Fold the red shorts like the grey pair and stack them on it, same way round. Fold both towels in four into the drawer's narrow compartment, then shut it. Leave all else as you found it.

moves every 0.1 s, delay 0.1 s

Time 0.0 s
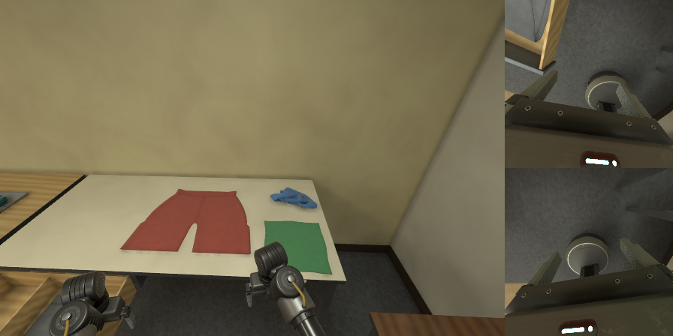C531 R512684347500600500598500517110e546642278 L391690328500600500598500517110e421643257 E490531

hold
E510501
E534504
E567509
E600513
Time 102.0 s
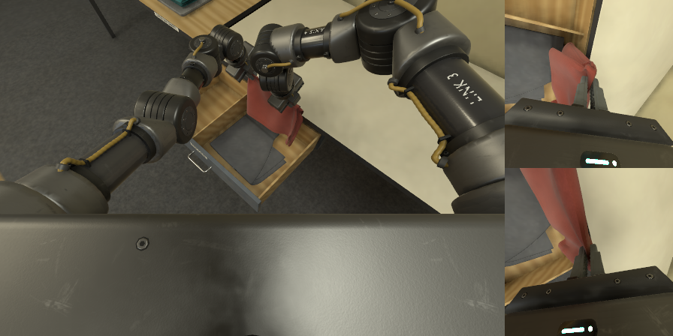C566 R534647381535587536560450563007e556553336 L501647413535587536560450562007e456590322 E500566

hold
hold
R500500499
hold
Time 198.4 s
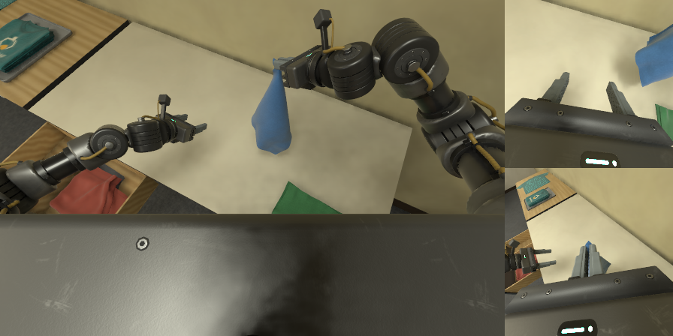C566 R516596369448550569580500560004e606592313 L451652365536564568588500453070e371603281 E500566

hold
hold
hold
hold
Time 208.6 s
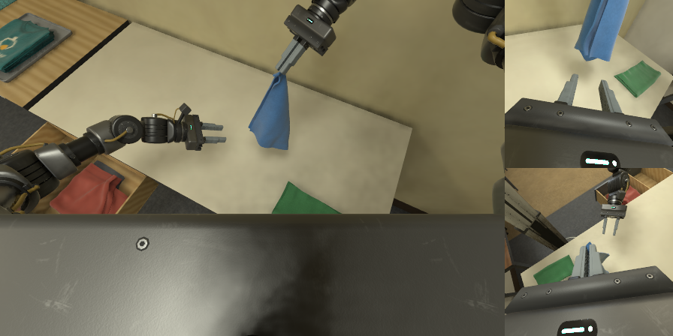C566 R517597361442566452436500577004e582534335 L476657355587544522525499403040e380603292 E500566

R499499493500490500500 L511497500501509496495
R500500493501490499500 L511498500501509496500
R500500493501490499500 L511498499501509496500
R500500493500491499500 L511498499501509496500
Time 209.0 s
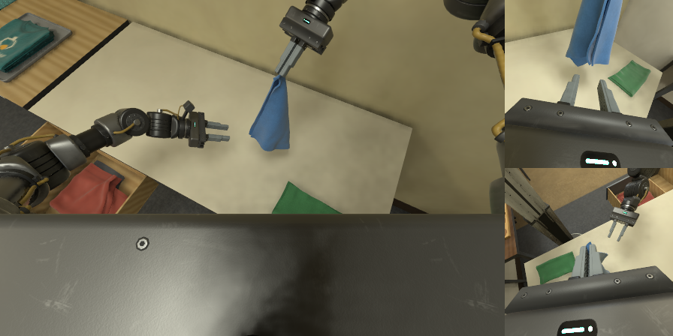C566 R517596359449566445426499568004e574530335 L480656355591539512513499401035e384602298 E500566

R500500493500491500500 L510497500501509496497
R500500494500492500500 L509498500500508496500
R500500494500492500500 L508498500500507497500
R500499495500493499500 L508498500501506497500
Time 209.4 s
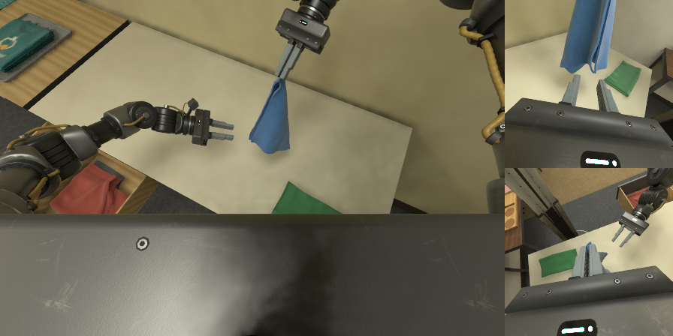C566 R517597356456566439419500558004e568527335 L484655355594534501501499400032e390601304 E500566

R500499496500494499500 L506497500501505498500
R500500497 L504499499500503499500
hold
hold
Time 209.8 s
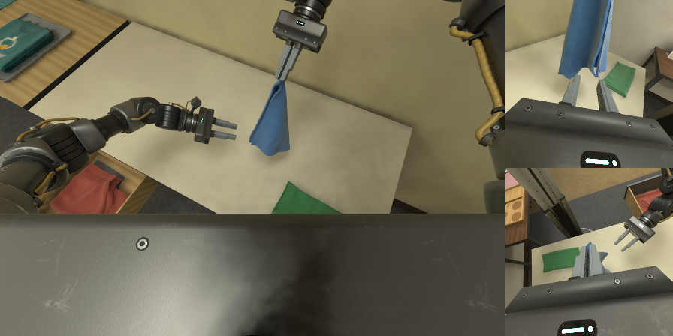C566 R516597355462567436414500552004e563525335 L486654355595531495495500400032e394600307 E500566

hold
hold
hold
hold
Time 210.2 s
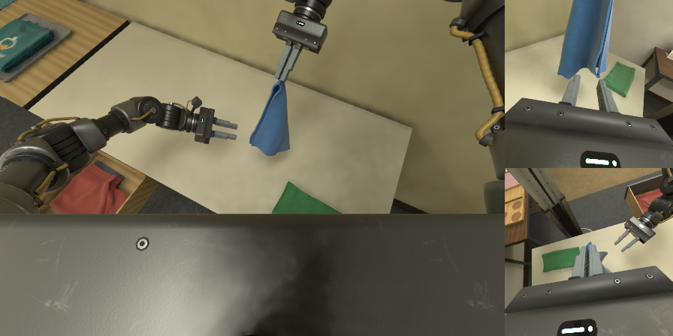C566 R517597355462567436414500552004e563525335 L486654355595531495495500400032e394600307 E500566

hold
hold
hold
hold
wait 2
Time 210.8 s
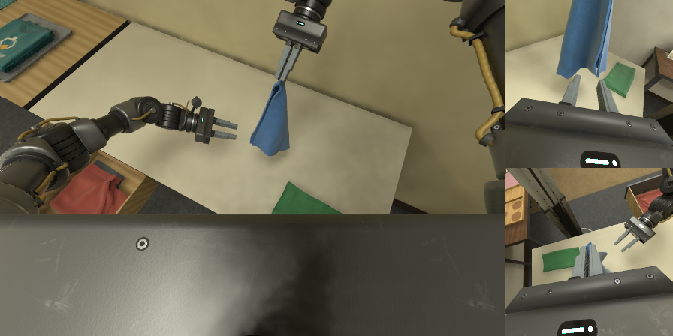C566 R517597355462567436414500552004e563525335 L486654355595531495495500400032e394600307 E500566

hold
L504500499
L509500498
L513500497
L514500498
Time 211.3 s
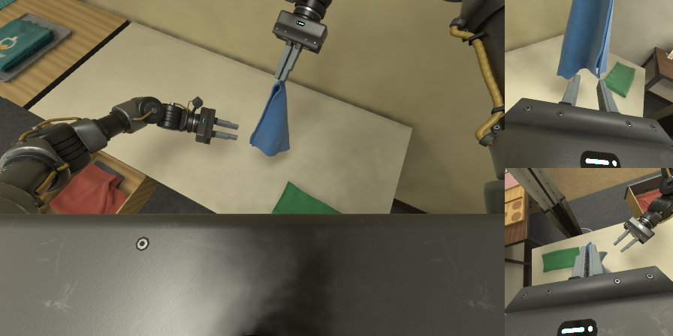C566 R517597355462567436414500552004e563525335 L488654355595531495495500400032e395600307 E500566

L514500498
L515500498
L514501497
L514501497
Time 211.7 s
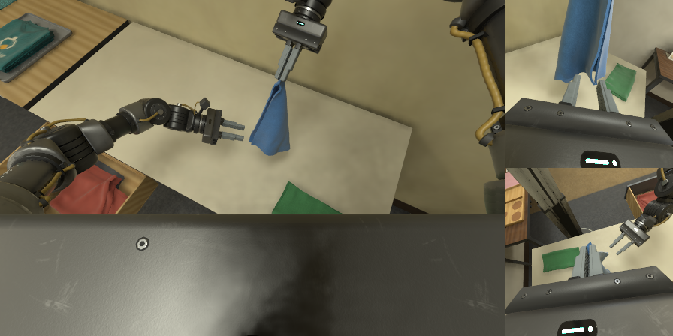C566 R517597355462567436414500552004e563525335 L493654354595531495495500400032e397602308 E500566

L514502497
L514503498
L511504499
L508504501
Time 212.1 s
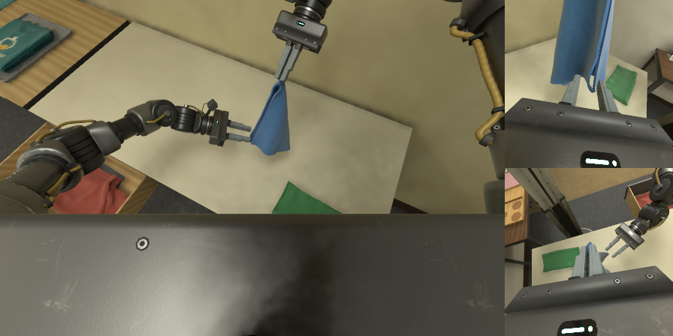C566 R517597355462567436414500552004e563525335 L499655353595531495495500400032e401603308 E500566

L506502502
L504501504
L502500506
L501500506
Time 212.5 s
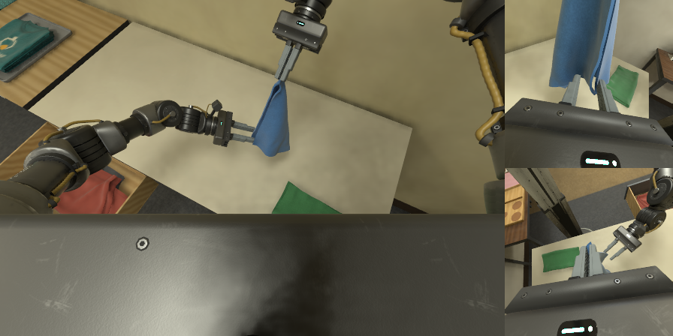C566 R517597355462567436414500552004e563525335 L501656354595531495495500400032e404604309 E500566

L501500506
L500500506
hold
hold
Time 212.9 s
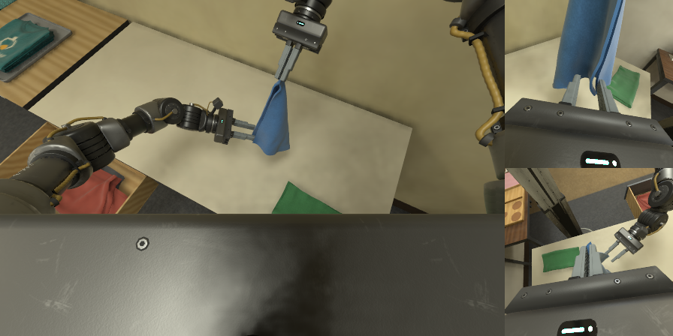C566 R517597355462567436414500552004e563525335 L502656356595531495495500400032e406603311 E500566

hold
hold
hold
hold
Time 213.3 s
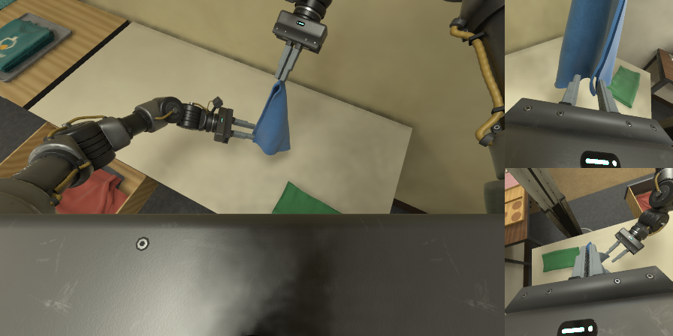C566 R517597355462567436414500552004e563525335 L502656357595531495495500400032e406603311 E500566

hold
hold
hold
hold
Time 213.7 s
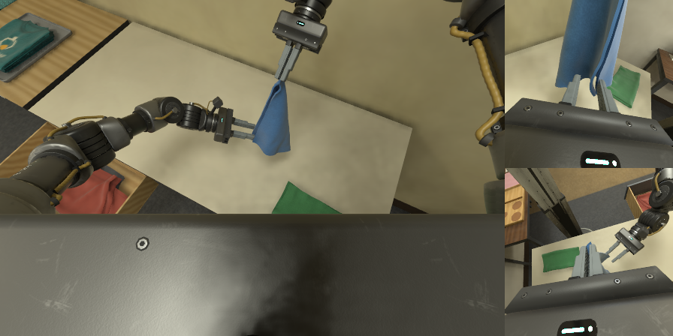C566 R517597355462567436414500552004e563525335 L501656357595531495495500400032e406603311 E500566

hold
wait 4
L499499500
L498499499
L497499500
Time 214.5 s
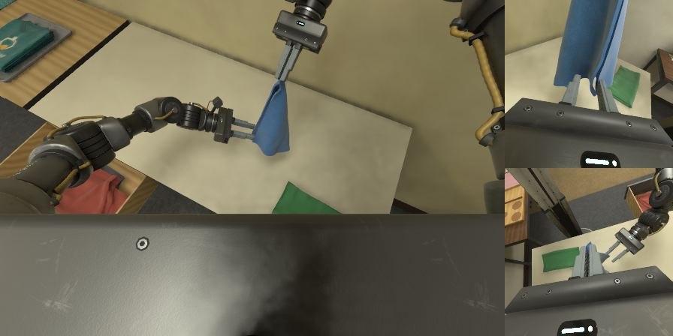C566 R517597355462567436414500552004e563525335 L501656357595531495495500400032e406603311 E500566

L497499500
L498499502
L499499503
L500500503
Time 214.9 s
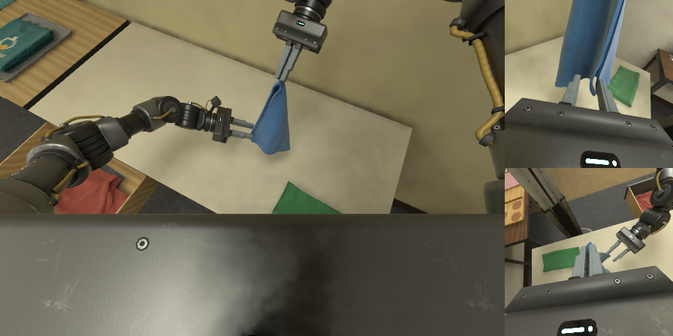C566 R517597355462567436414500552004e563525335 L500656357595531495495500400032e405603311 E500566

L501500503
L501500502
hold
hold
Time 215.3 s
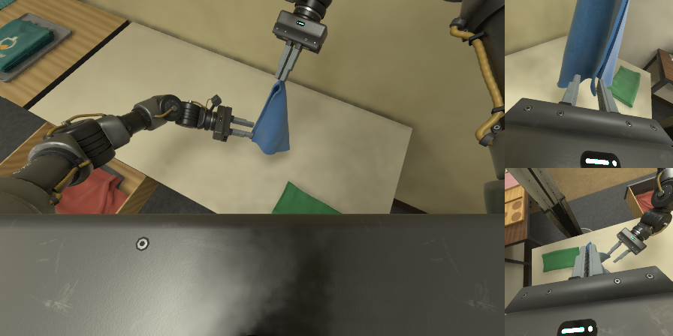C566 R517597355462567436414500552004e563525335 L500656358595531495495500400032e406602312 E500566

hold
hold
hold
hold
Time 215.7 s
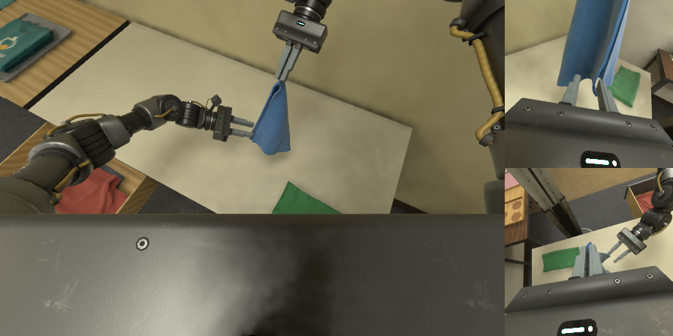C566 R517597355462567436414500552004e563525335 L500656358595531495495500400032e406602312 E500566

hold
L502501500
L503502501
L505502501
L506502502
L506501501
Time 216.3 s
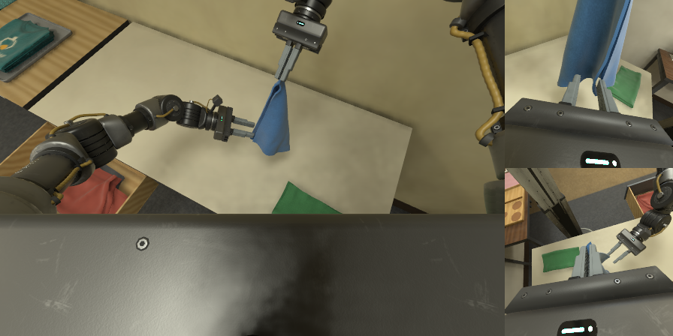C566 R517597355462567436414500552004e563525335 L501656359595531495495500400032e407602312 E500566

L504501500500500500491
L503501499
L502501498500500500488
L502500498
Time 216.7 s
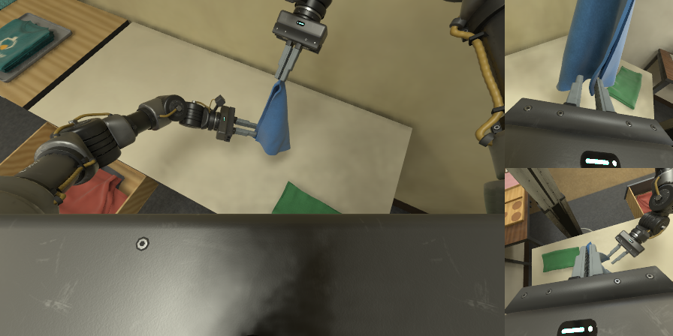C566 R517597355462567436414500552004e563525335 L503657359595531495495500400023e409602312 E500566

L501499497500500500494
L500500497
L499500496500500500496
L499500496
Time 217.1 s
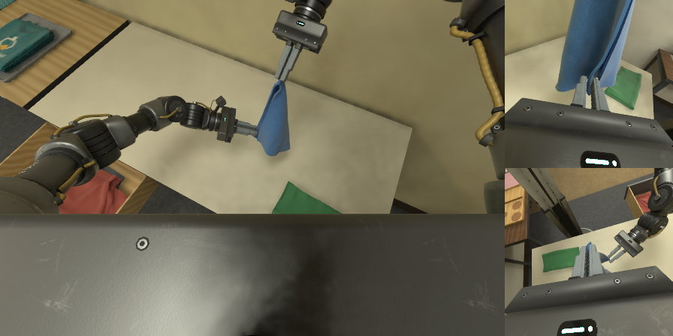C566 R517597355462567436414500552004e563525335 L504657358595531495495500400010e409603312 E500566

L499500495
L499500496
L498499496
L499499497
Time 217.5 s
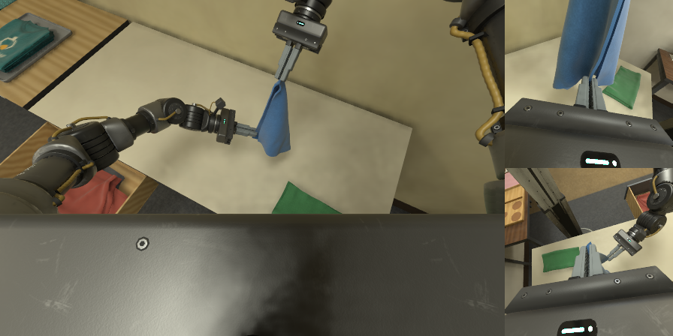C566 R517597355462567436414500552004e563525335 L503657356595531495495500400004e407604311 E500566

hold
hold
hold
hold
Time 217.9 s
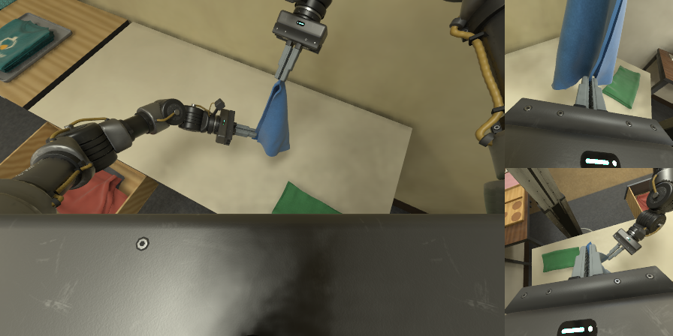C566 R517597355462567436414500552004e563525335 L503657356595531495494500400004e406604310 E500566

hold
hold
hold
hold
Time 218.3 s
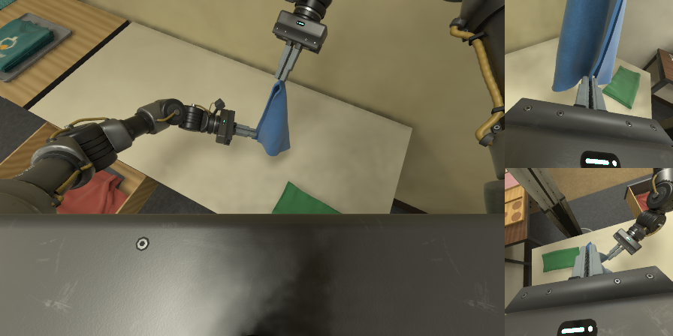C566 R517597355462567436414500552004e563525335 L503657356595531495494500400004e406604310 E500566

hold
hold
hold
hold
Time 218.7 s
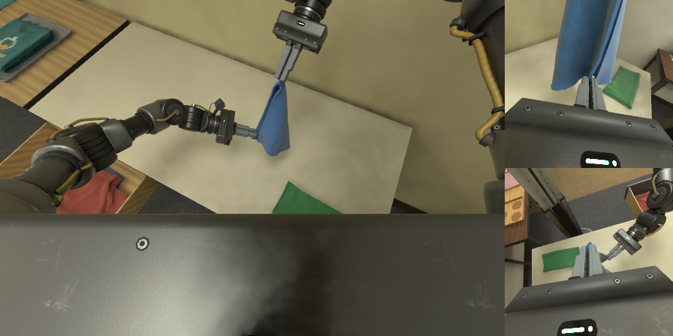C566 R517597355462567436414500552004e563525335 L503657356595531495494500400004e407604310 E500566

hold
hold
hold
hold
hold
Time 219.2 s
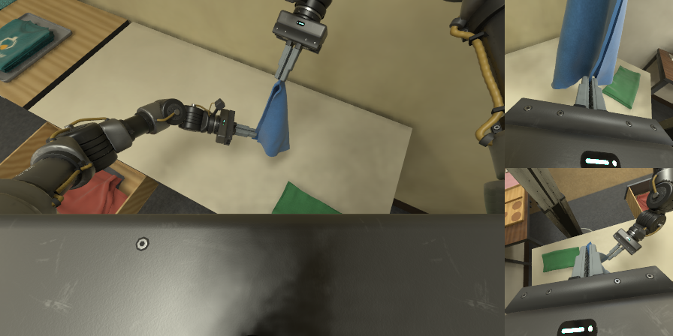C566 R517597355462567436414500552004e563525335 L503657356595531495494500400004e407604310 E500566

hold
hold
hold
hold
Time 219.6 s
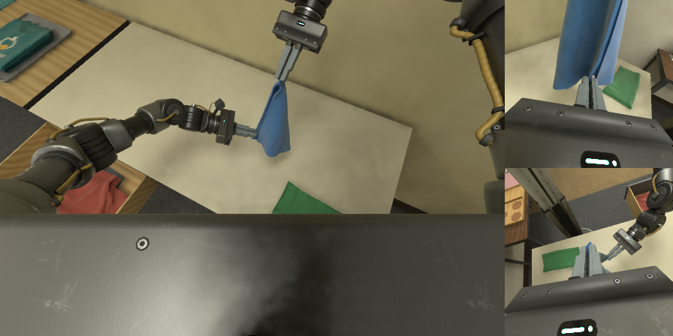C566 R517597355462567436414500552004e563525335 L503657356595531495494500400004e407604310 E500566

hold
R501499502502502500500 L496497503501500501500
R502498504503504500500 L493495505502499502500
R504498506503505500500 L490493507502499503500
R504498506503505500500 L489492506502498503500
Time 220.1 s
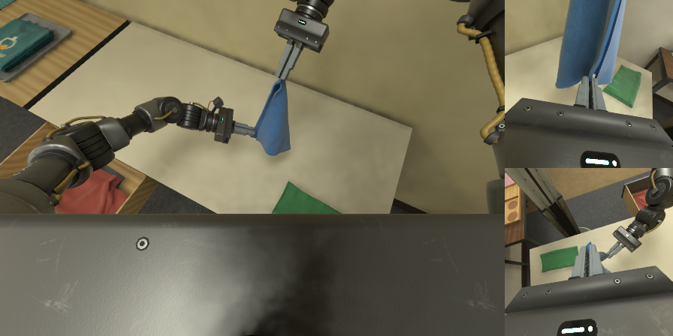C566 R517596356460568439416499555004e566525335 L501656357595532496495501400004e405603311 E500566

R503498507504506500500 L488491508503498504500
R503499507504507500500 L487491508503498504500
R504499507504507500500 L487491509503499504500
R505499508504508500500 L487490509502499504500
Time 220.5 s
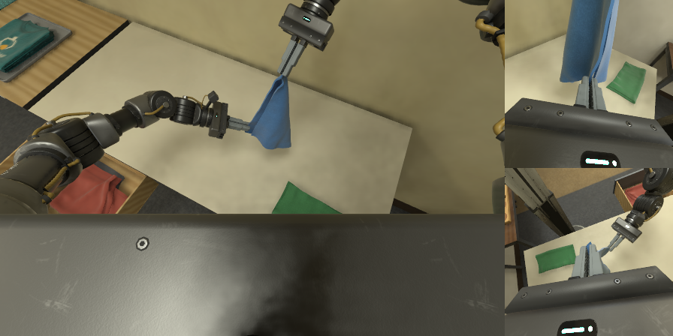C566 R518596359455571446421496561004e572525335 L497653360593537499497505400004e401600311 E500566

R504499509505508500500 L487490510503498505500
R504500509505508500500 L486489510503498505500e487487502
R503500509505508500500 L485489510503498505500e486485502
R504500509505509500500 L484488511503498505500
